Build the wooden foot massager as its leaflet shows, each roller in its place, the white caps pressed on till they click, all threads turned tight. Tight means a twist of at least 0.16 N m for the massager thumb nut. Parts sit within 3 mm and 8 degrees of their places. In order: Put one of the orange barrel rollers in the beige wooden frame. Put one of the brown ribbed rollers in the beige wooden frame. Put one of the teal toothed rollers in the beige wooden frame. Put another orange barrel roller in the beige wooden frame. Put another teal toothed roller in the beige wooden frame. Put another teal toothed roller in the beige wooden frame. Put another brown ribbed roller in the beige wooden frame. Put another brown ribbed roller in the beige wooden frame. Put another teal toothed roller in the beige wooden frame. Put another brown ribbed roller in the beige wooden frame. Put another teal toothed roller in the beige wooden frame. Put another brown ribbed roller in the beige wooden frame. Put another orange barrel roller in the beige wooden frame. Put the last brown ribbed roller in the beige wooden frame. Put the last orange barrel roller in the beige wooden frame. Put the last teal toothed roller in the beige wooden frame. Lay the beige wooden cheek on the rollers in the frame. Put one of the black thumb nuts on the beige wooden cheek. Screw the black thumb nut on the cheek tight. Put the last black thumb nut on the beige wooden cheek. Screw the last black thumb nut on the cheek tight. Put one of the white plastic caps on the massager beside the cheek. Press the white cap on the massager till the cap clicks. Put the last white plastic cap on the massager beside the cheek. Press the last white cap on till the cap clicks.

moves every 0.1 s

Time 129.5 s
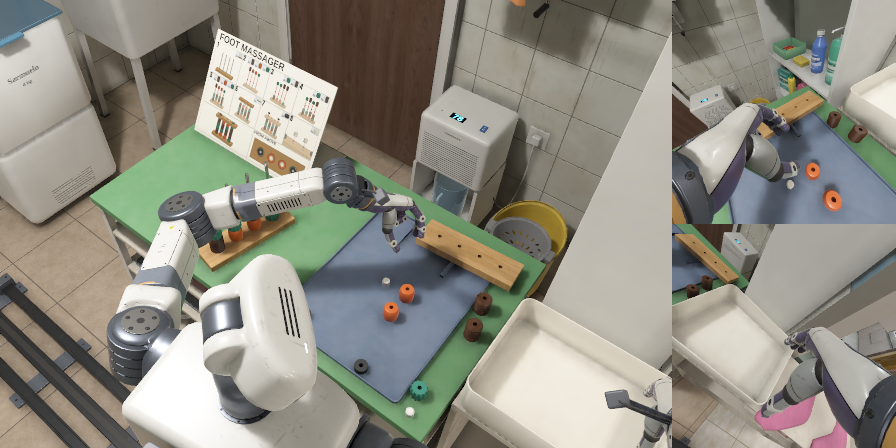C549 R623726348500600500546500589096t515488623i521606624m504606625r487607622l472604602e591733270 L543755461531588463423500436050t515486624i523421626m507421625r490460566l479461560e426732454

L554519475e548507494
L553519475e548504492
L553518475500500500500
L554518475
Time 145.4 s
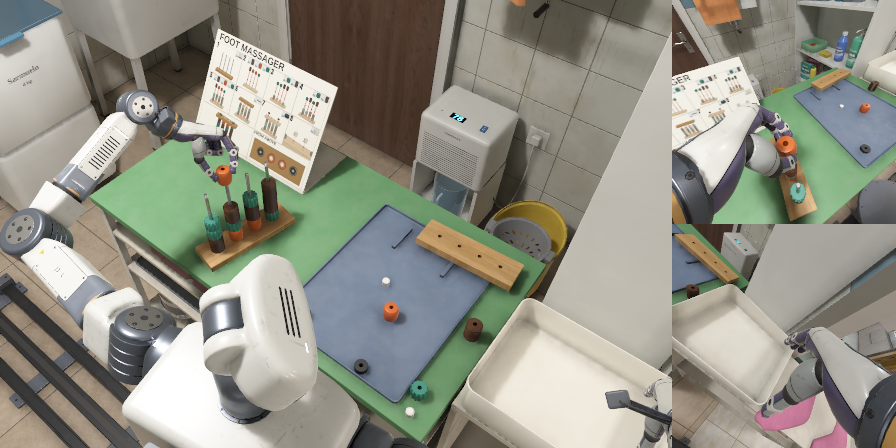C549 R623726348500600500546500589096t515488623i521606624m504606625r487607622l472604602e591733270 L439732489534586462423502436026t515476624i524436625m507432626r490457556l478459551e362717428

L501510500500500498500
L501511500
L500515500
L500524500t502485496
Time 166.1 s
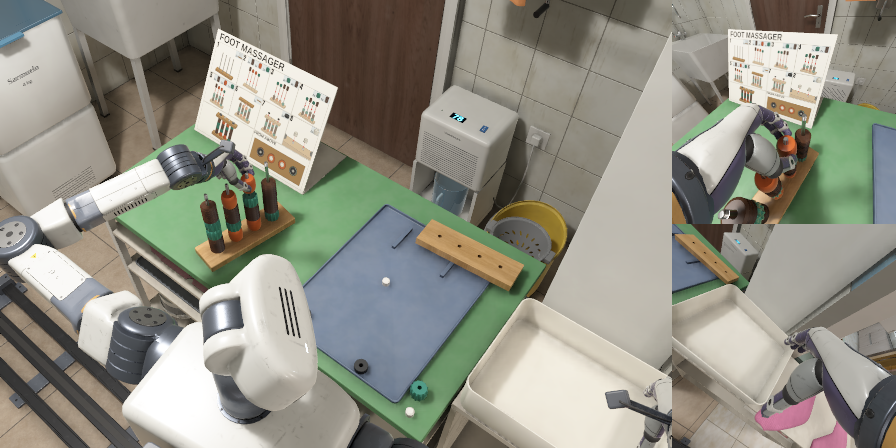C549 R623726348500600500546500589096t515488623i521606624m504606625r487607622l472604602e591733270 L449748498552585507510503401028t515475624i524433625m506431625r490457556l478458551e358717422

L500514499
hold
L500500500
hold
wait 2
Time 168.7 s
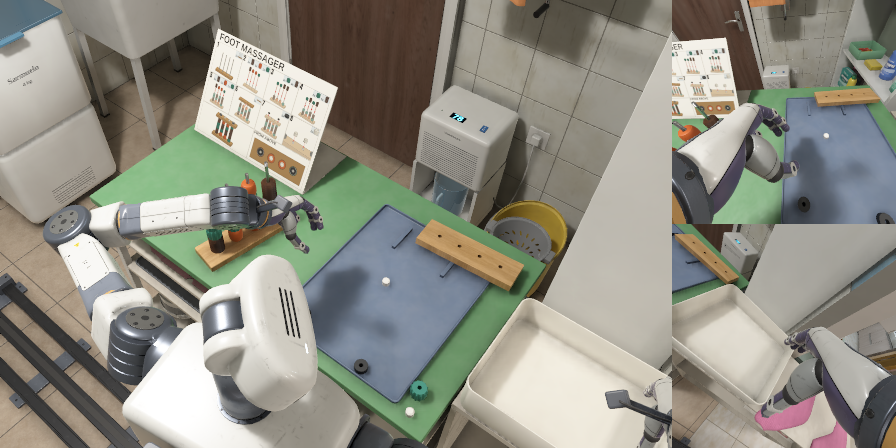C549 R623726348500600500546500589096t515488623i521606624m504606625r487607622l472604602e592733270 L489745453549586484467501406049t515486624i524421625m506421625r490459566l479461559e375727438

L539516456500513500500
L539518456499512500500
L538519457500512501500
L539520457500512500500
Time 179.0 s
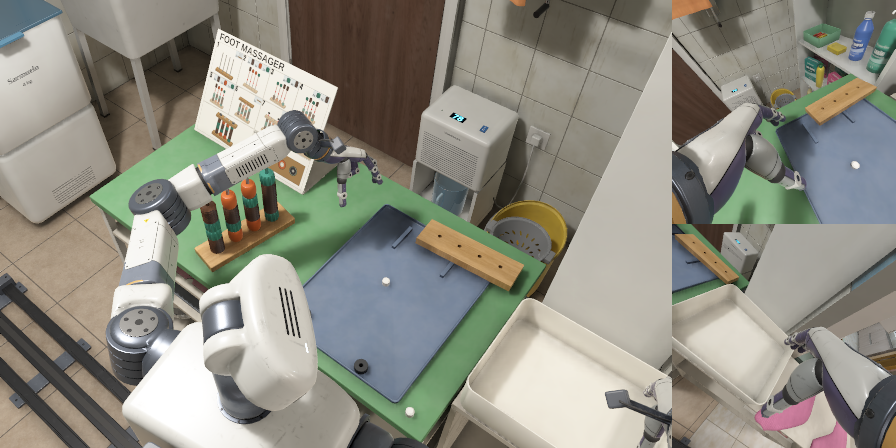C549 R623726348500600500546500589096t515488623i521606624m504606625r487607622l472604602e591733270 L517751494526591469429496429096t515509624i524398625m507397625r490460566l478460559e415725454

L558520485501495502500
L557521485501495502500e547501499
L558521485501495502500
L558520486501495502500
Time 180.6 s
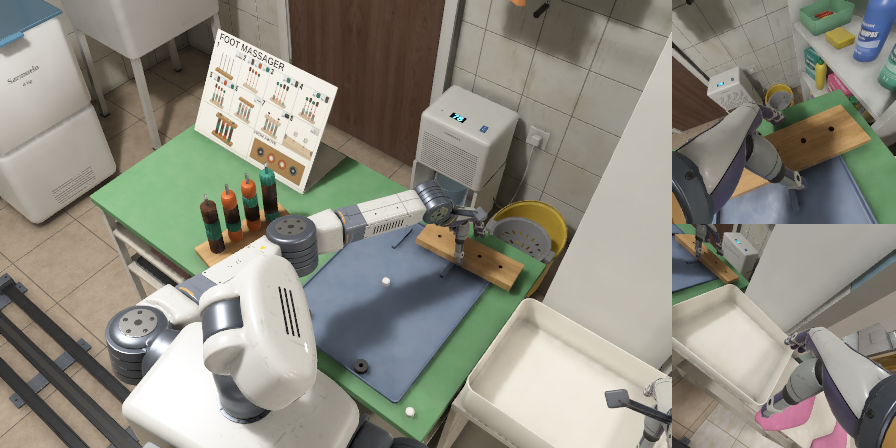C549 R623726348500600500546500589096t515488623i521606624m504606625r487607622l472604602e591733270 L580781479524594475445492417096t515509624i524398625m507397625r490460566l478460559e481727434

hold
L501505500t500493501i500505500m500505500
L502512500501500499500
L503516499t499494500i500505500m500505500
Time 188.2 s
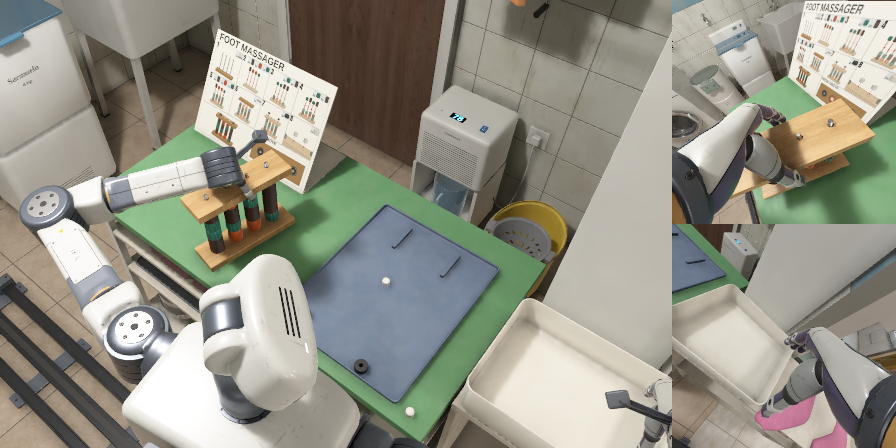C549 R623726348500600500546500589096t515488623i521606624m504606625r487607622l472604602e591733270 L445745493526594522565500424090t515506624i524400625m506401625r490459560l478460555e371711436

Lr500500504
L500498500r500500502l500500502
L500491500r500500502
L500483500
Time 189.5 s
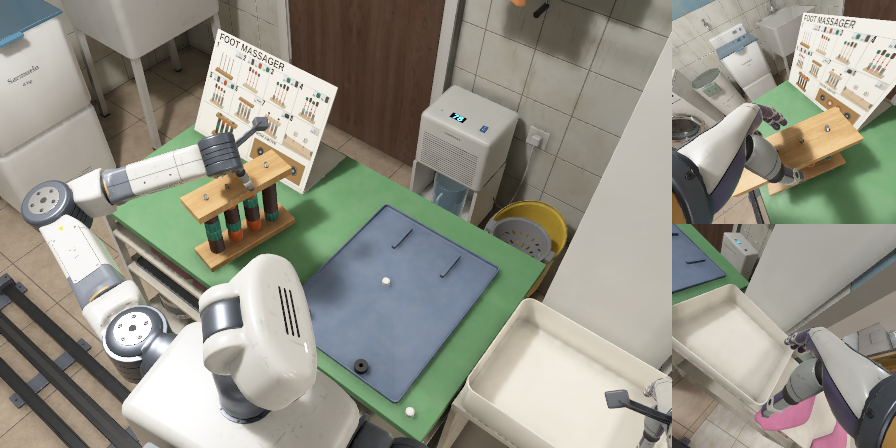C549 R623726348500600500546500589096t515488623i521606624m504606625r487607622l472604602e591733270 L447735490525595520563500422072t515497625i524411625m506410625r490459566l479460559e373708438

L528493460496511505500t500490500i500512500m500512500
L532505455496513507500t500489500i500512500m500512500
L532519455497513507500t500490500i500506500m500507500
L530531458497513507500t500492500i500505500m500505500
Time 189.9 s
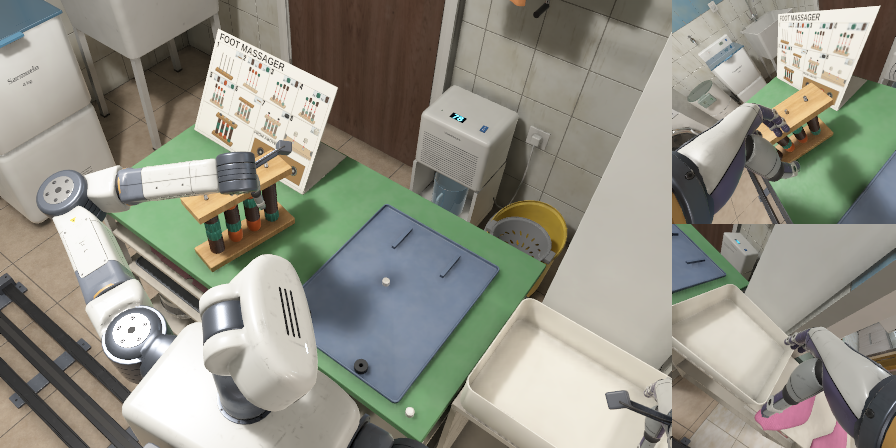C549 R623726348500600500546500589096t515488623i521606624m504606625r487607622l472604602e591733270 L458736474520597513550501413047t515485625i524423625m506423626r490459566l479460559e380706443

L528538460497513507500t500496499i500504500m500504499r500500499e524506514
L526541462497513507500t500498500i500502500m500502500e526500513
L527542462497513507500t500493499i500504500m500504499l500500499e531496515
L527541463497512506500t499500500i500499500m500500501l500501500e536497515
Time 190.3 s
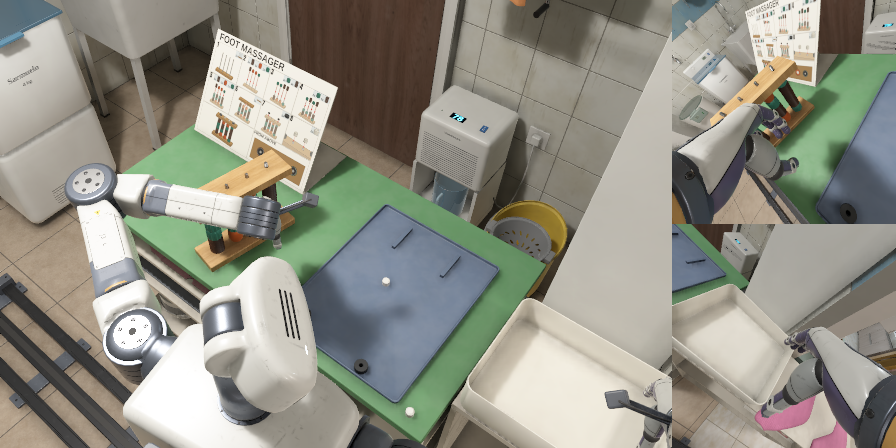C549 R623726348500600500546500589096t515488623i521606624m504606625r487607622l472604602e592733270 L469751458512599507534502406039t515480624i524426625m506426625r490459566l479460559e390707448

L527542462497512506500t500501500e543495515
L526543462498512506500i500498500m500498500l500500501e548496514
L526540463498512506500r500500501e553498512
L523540467498511506500e549506510
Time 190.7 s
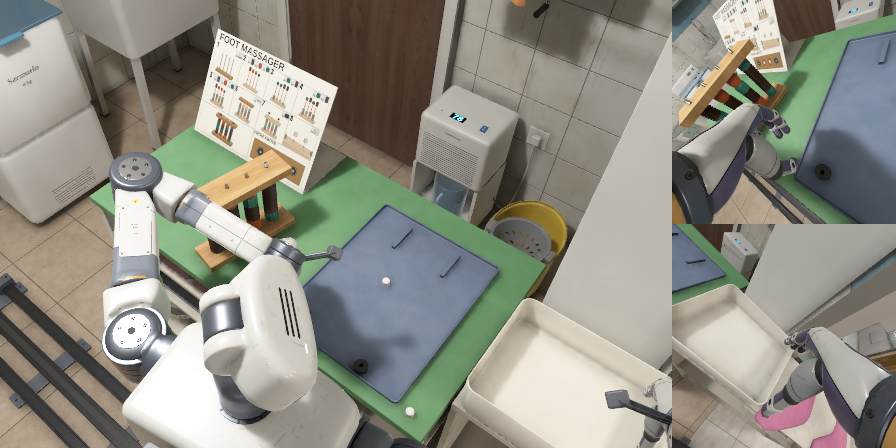C549 R623726348500600500546500589096t515488623i521606624m504606625r487607622l472604602e592733270 L479768444505600502518502402040t515481624i524425625m506426625r490459566l478461560e409706454

L518540473498509505500
L511536484498506503500
L505530492
L501517498
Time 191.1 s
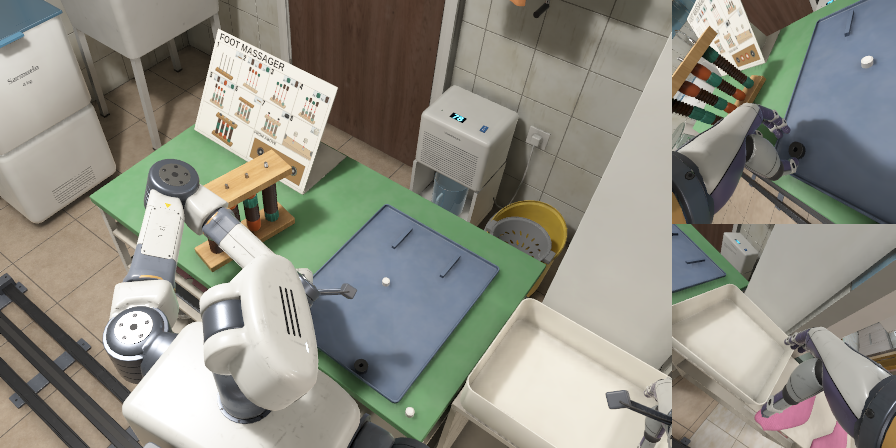C549 R623726348500600500546500589096t515488623i521606624m504606625r487607622l472604602e591733270 L484782436499600500509500400041t515481624i524425625m506425625r490459566l478461560e421713456

hold
hold
hold
hold
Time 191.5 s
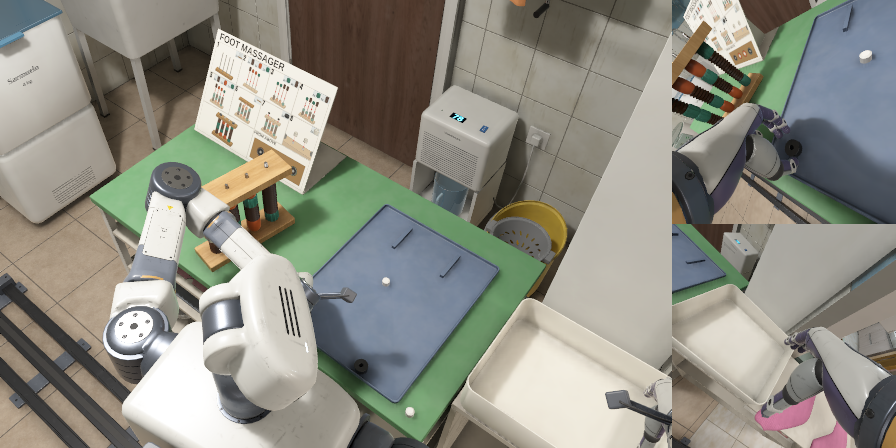C549 R623726348500600500546500589096t515488623i521606624m504606625r487607622l472604602e591733270 L484784436500600500509500400041t515481624i524425625m506425625r490459566l478461560e421714456

L500506501t500495500i500505500m500505500
L500511501
L500513500t500495500i500505500
L500511500t500496500i500505500m500505500
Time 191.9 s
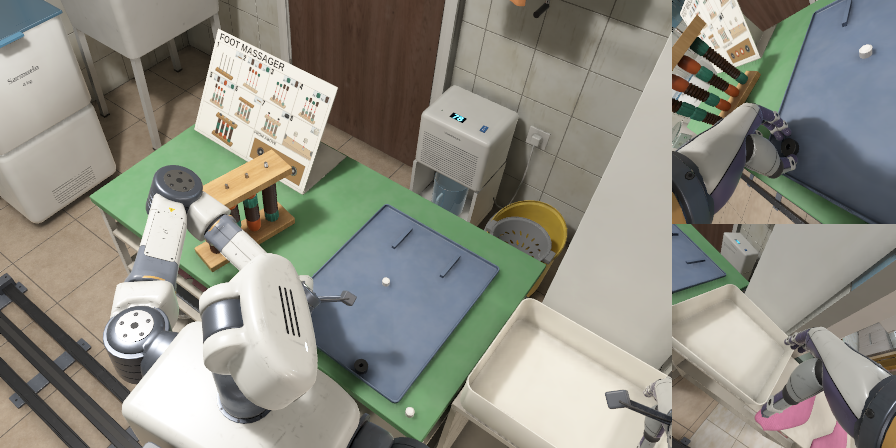C549 R623726348500600500546500589096t515488623i521606624m504606625r487607622l472604602e591733270 L484788436500600499509499400031t515476624i524431625m506430625r490459566l478461560e421716456

Lt500496500i500505500e503500500
Lt500496500i500505500m500504500
L500500500t500496500i500505500m500505500
Lt499500500i500501500m501500500
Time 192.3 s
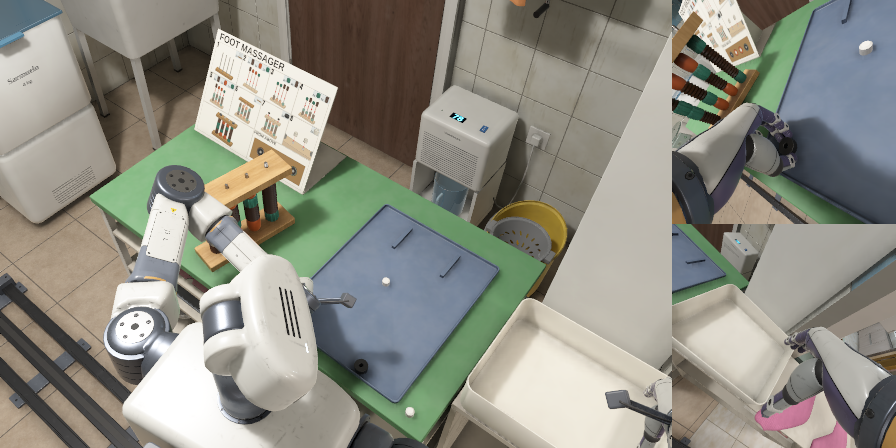C549 R623726348500600500546500589096t515488623i521606624m504606625r487607622l472604602e591733270 L484789436500600500509500400024t515474625i524435626m506434626r490459566l478461560e422716456

Lt500494498i499503499m500502499r500500499l500500499
L500498500t501488497i499505498m500504498r500500497l501500497
L500490500t502485496i499507498m499506498
L500478502r500500497
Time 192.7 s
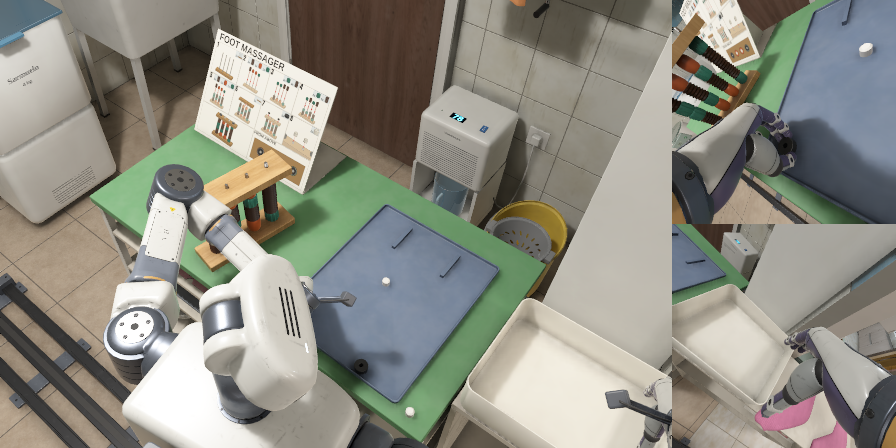C549 R623726348500600500546500589096t515488623i521606624m504606625r487607622l472604602e591733270 L484787436500600500509500400022t515472624i524436625m506434625r490460564l479461557e422716456

L497466509501498500500i499507498m500507497r500500497l501500497
L494459518501496500500
L490457529500493500500r500500497e471470497
L488458537500491500500r500500497l500500498
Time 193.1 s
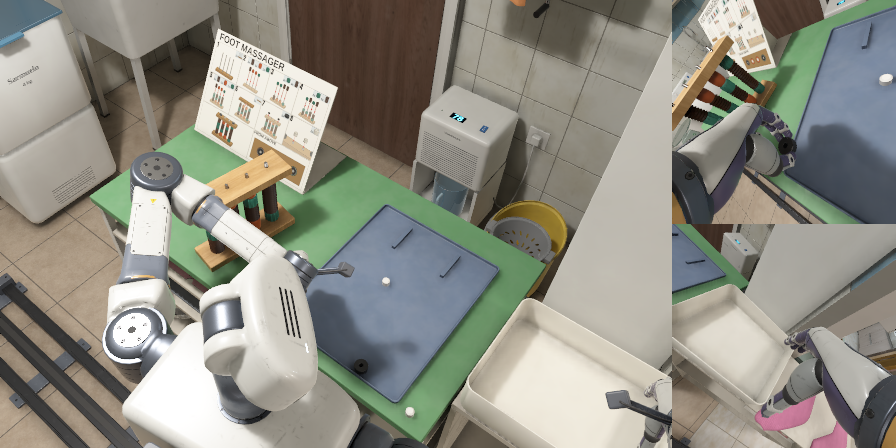C549 R623726348500600500546500589096t515488623i521606624m504606625r487607622l472604602e591733270 L481771444500600500516500401022t515472624i524436625m507434625r490460561l479461555e414707455

L487459542500490500500
L487460542500490500500t501486496r500499497l500500498
L486460542500490500500
L486461542500490500500
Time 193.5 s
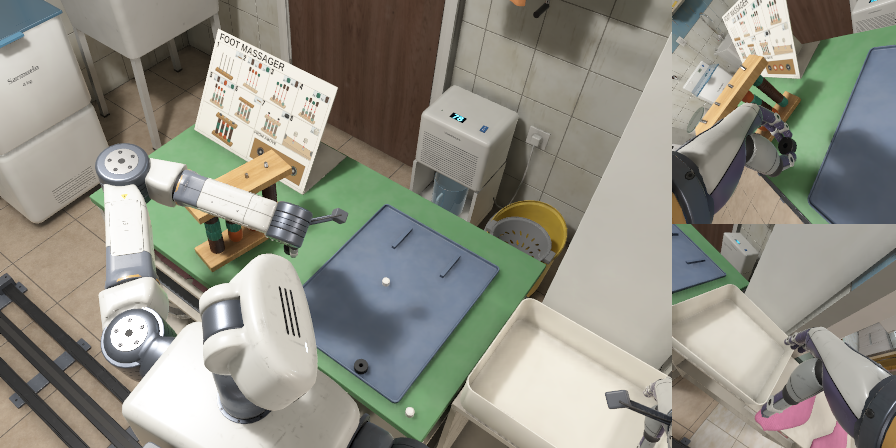C549 R623726348500600500546500589096t515488623i521606624m504606625r487607622l472604602e591733270 L476755460500600500529500404021t515472624i524436625m507434625r490459558l479461553e403699452

L485462544500490501500m499507498r500499498l500499499
L485466546500490501500e488487494
L485470548501490500500e489487494
L484473550501490500500r499499499l500499499
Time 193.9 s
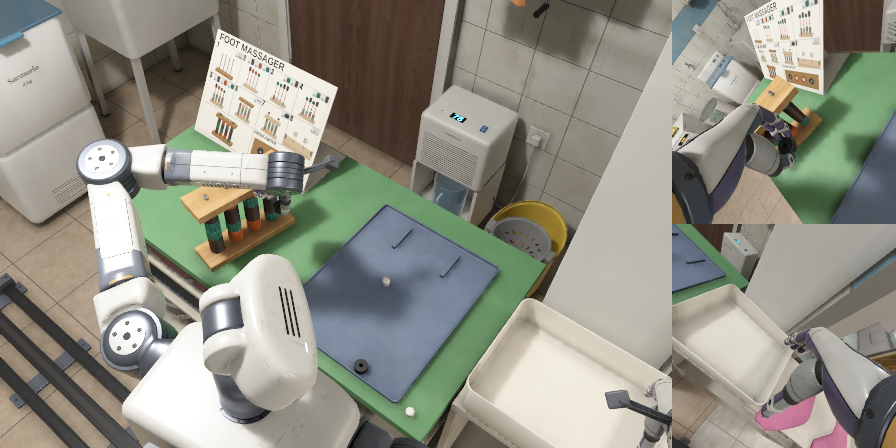C549 R623726348500600500546500589096t515488623i521606624m504606625r487607622l472604602e591733270 L470742479500600500542500409021t515472624i524436625m506434625r490458556l478460552e397694450

L483476551501490500500
L483478553500490500500
L484480551501491500500
L485482547501492500500
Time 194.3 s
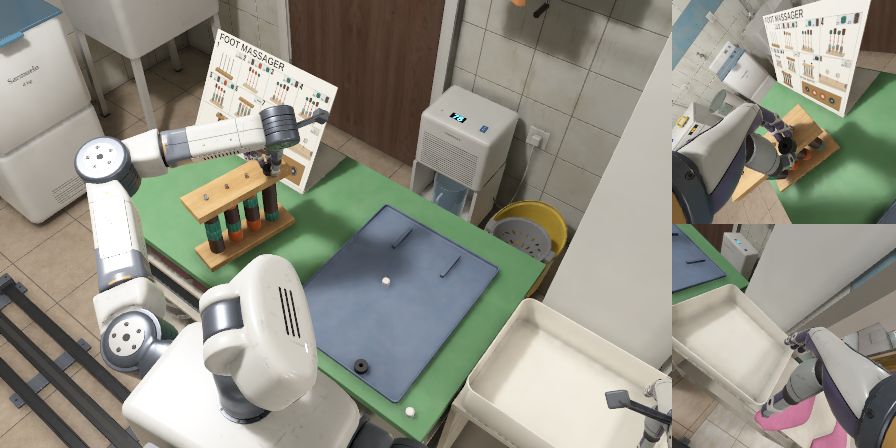C549 R623726348500600500546500589096t515488623i521606624m504606625r487607622l472604602e591733270 L463733499500600499553499415021t515472624i524436625m506434625r490458556l478459551e398692449

L489492534501494500500
L493503521501496500500
L497507510
L499504504501499500500
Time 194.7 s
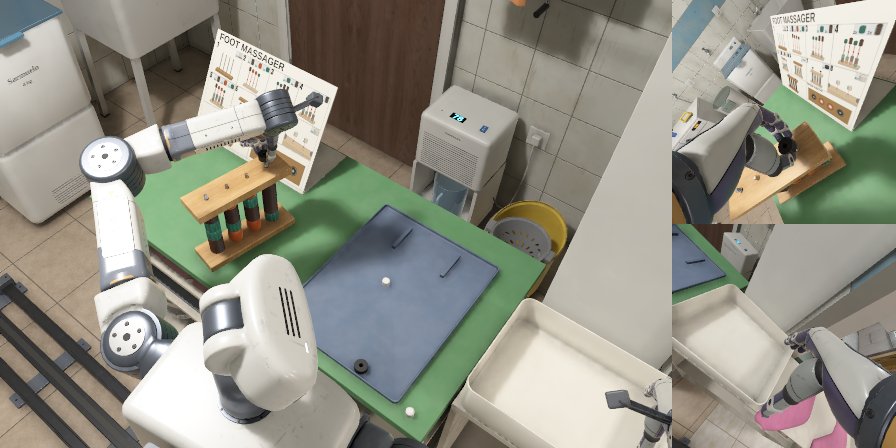C549 R623726348500600500546500589096t515488623i521606624m504606625r487607622l472604602e591733270 L460733507500600500557500418021t515472624i524436625m506434625r490458556l478459551e399692450

hold
hold
L501504499t502487497r500499500l500499500
L501508499
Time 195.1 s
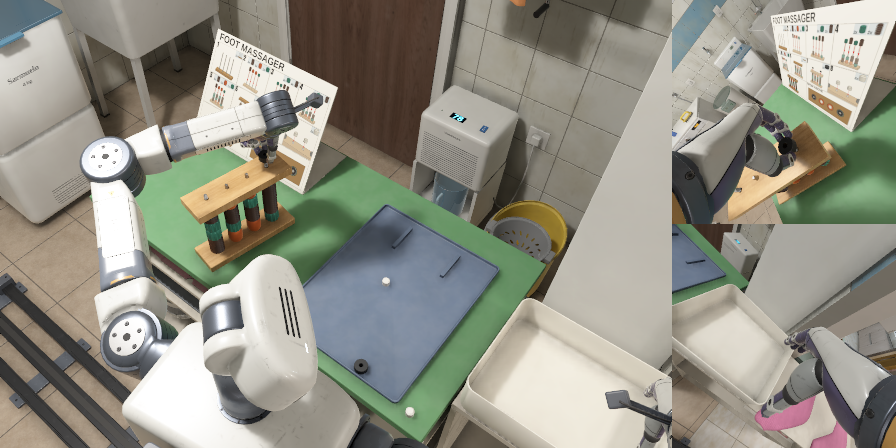C549 R623726348500600500546500589096t515488623i521606624m504606625r487607622l472604602e591733270 L460734507500600500558500418021t515472624i524436625m506434625r490457556l478458551e399693450

L501510500t502488497m500506498e500500500
L500509500i499506498
L501508500t501489497
L500508500
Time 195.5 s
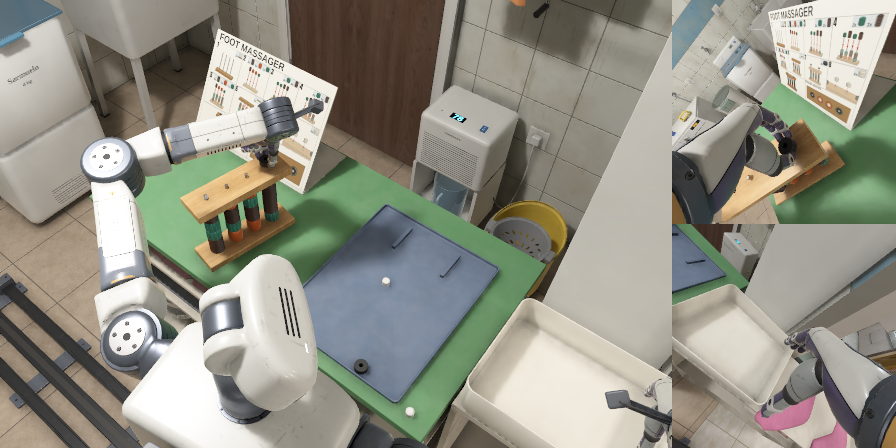C549 R623726348500600500546500589096t515488623i521606624m504606625r487607622l472604602e591733270 L460738507500600500558500418022t515472624i524436625m506435625r490457556l478458551e399693450

L500505500500504500500
L501502500500511500500
L501500499500528500500
L501501499500544500500
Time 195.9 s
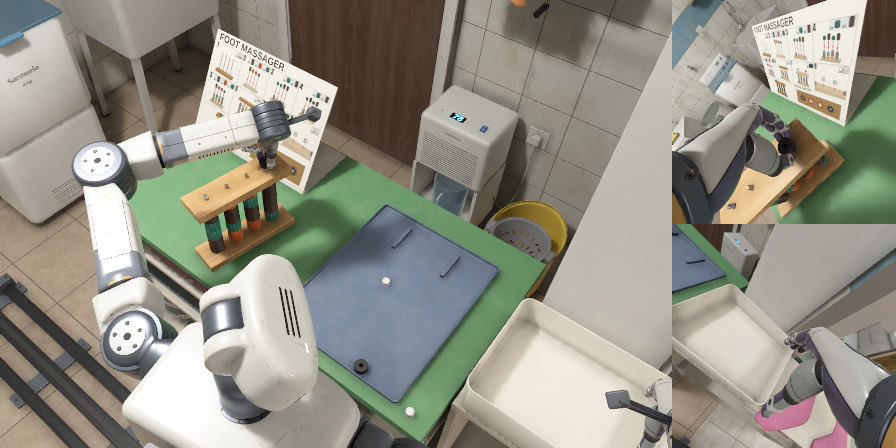C549 R623726348500600500546500589096t515488623i521606624m504606625r487607622l472604602e591733270 L460739507500600500536500407021t515472624i524436625m506434625r490457556l478458551e395695449

L500501499500554500500e459508483
L501501499500557500500
L501500499500556500500
L501501499500554500500
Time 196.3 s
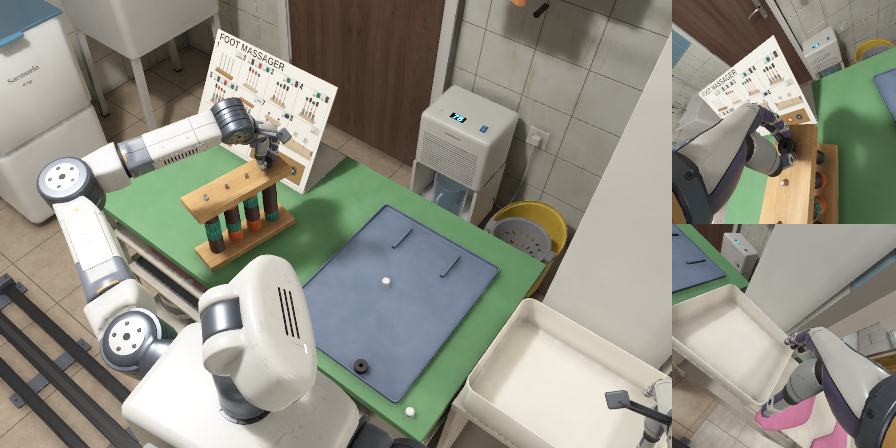C549 R623726348500600500546500589096t515488623i521606624m504606625r487607622l472604602e591733270 L460739506499600500463499407021t515472624i523436625m506435625r490457556l478458551e381699443

L500501500500552499500
L500501500500551499500
L500501500500550500500i500504499m500505498
L501501500500552500500e515504510
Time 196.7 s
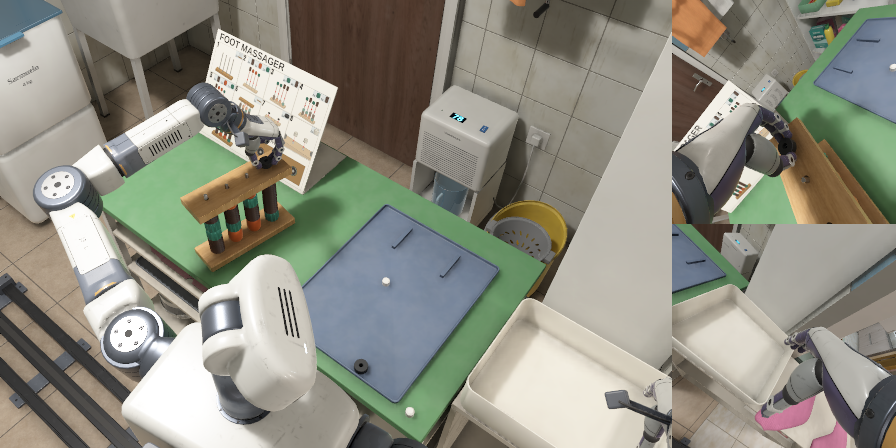C549 R623726348500600500546500589096t515488623i521606624m504606625r487607622l472604602e591733270 L460739506499600500413499451021t516472624i524437625m506435625r490457556l478458551e378703441

L501501500500553500500
L500500500500556500500
L501501500500557500500
L501501500499559500500
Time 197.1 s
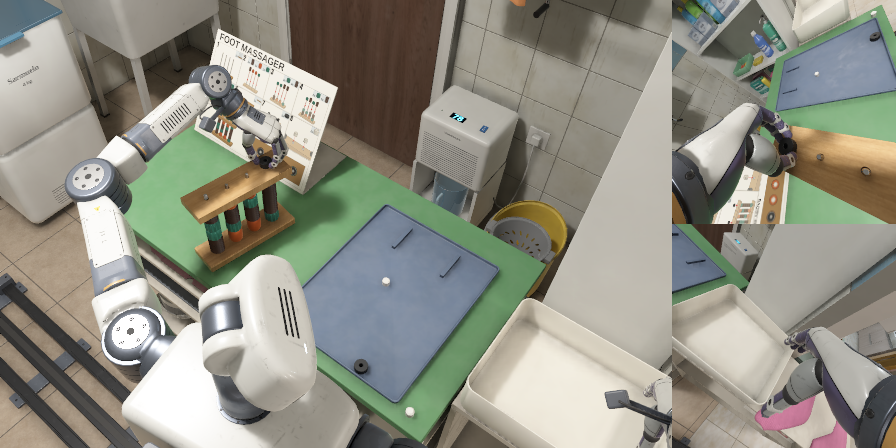C549 R623726348500600500546500589096t515488623i521606624m504606625r487607622l472604602e591733270 L460739506500600501403500523022t517473624i524437625m506436624r490457556l478458551e390704448

L501500500499554500500t498488497m500504499e562495521
L501500499499540501500
L502500499500525501500
L501501499500512501500
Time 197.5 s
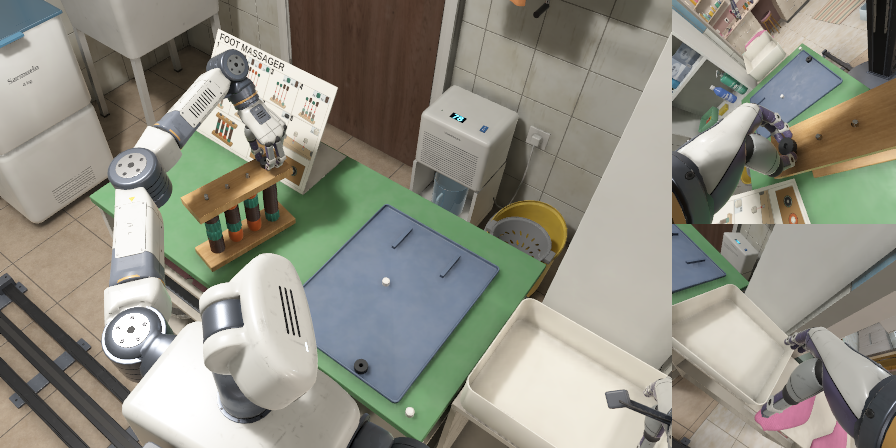C549 R623726348500600500546500589096t515488623i521606624m504606625r487607622l472604602e591733270 L460739506501600500425501566022t516473624i524437625m506435625r490457556l478458551e408703454

L501500499500505501500
hold
hold
L501501500t499490498m500504499
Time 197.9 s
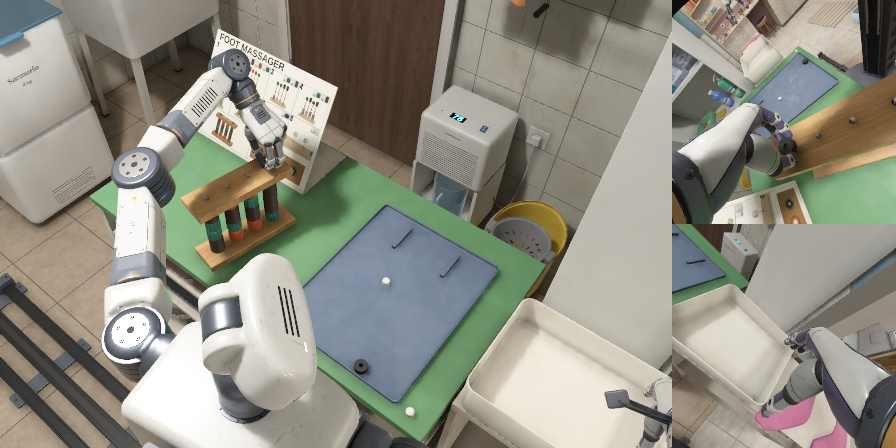C549 R623726348500600500546500589096t515488623i521606624m504606625r487607622l472604602e591733270 L460739506501600500426501568022t516473624i524437625m506435625r490457556l478458551e410703454

L501501500500501501500t499496499i500502499m500502499
L501501500500498501500t500501500i500499500m500499500
L502501500500491501500t500502500i500497500m500497500
L501501501500472502500t500504500i500495500m500495500
